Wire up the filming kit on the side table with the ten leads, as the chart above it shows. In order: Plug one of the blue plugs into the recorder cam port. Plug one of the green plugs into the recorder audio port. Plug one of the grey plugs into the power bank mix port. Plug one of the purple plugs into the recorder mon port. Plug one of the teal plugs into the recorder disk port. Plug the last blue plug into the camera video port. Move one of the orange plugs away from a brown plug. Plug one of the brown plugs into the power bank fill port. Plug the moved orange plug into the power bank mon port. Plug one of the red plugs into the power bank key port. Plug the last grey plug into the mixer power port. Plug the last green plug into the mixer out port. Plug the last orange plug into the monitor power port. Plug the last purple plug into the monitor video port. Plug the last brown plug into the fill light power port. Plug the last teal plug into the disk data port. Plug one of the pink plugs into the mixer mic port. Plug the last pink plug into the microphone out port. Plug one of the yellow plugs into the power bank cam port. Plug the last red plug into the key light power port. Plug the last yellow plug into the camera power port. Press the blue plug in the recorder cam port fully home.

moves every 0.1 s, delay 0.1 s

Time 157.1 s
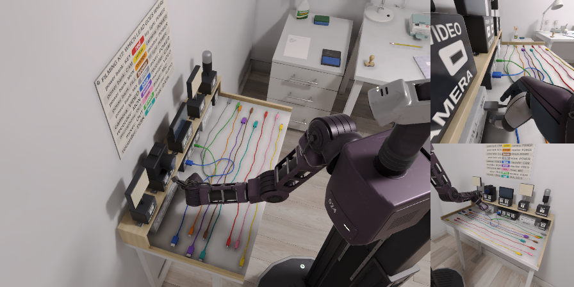C551 R472805449444579527555511583023t514515604i512563604m506536562r492534555l482532548e549751412

R510488497l500501501
R511483496500499500500i501497501e516505490
R516477493501493500500e528508484
R520473489502485500500t500501500e539509489
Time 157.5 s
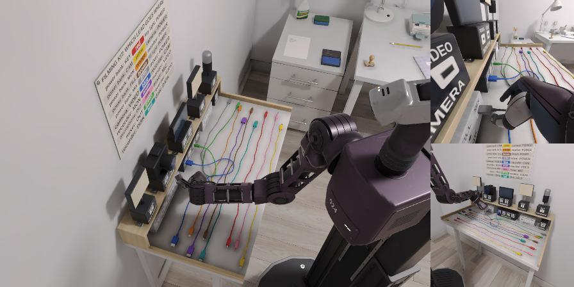C551 R476800448444579526554511584016t512519604i512560605m506536562r492534555l482533550e556754409

R519479483502476500500i500499500
R513489477502471500500e544503517
R508497475502468500500e539500526
R505501476502468501500e533495534
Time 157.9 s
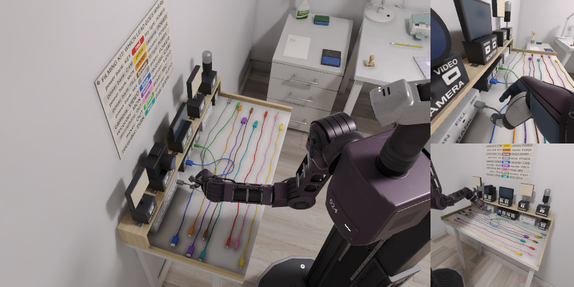C551 R482793440438578508523508597015t513520604i513559605m506536562r492534555l482533550e573755413

R505503476502467501500e529492538
R505504477502467501500e523489539
R504504478501468501500e517488538
R503505479501468501500e511485540
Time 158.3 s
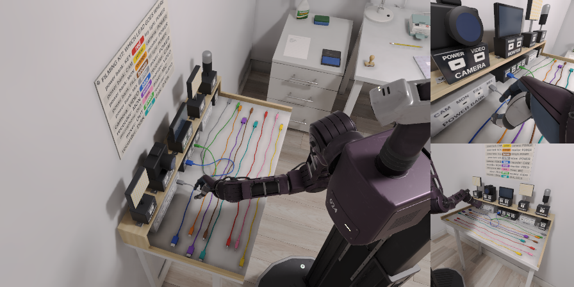C551 R484794430440578482478505597015t513520604i513559605m506536562r492534555l482533550e583752428

R502507479501467501500e504483541
R502508479501467501500e498481541
R502509479501468502500e491480540
R502510478501468502500
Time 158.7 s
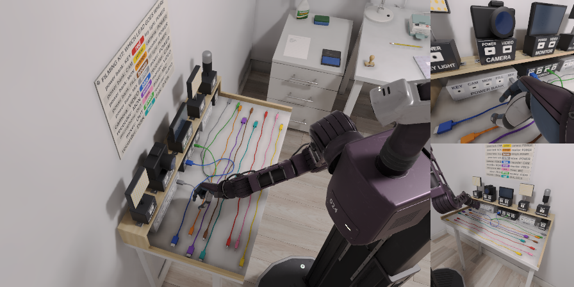C551 R486797421452577458437503578015t513520604i513559605m506536562r492534555l482533550e583745444

R501512475500468502500
R500513473500469501500
R497513472500474501500
R495512473500481501500
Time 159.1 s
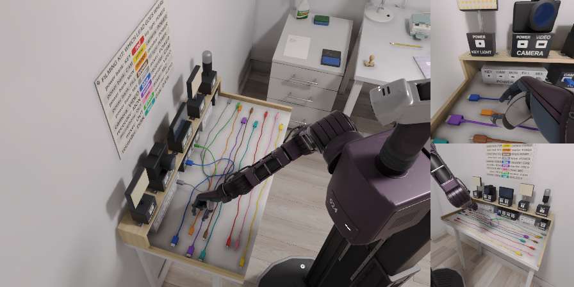C551 R487801411470577443412501548015t513520604i513559605m506536562r492534555l482533550e576740452

R494509478500490501500
R496506485
R498503492
hold
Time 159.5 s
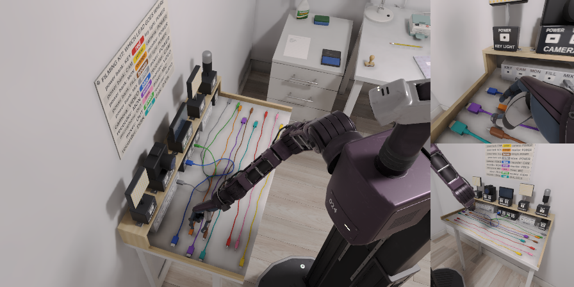C551 R486805402479576439405500532015t513520604i513559605m506536562r492534555l482533550e568740451

hold
hold
hold
R497501490500502499500
R493503480500504499500
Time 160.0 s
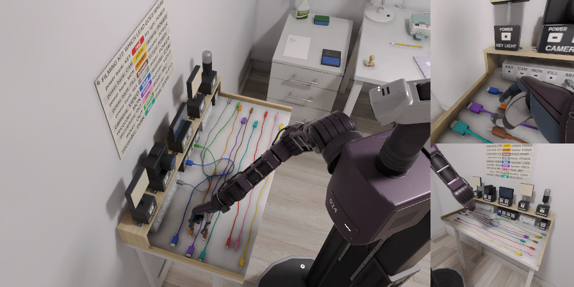C551 R485805402479576439405500533015t513520604i513559605m506536562r492534555l482533550e567741450

R489507470500507499500
R488510467500510499500
R492512476501508500500
R497513489501504500500
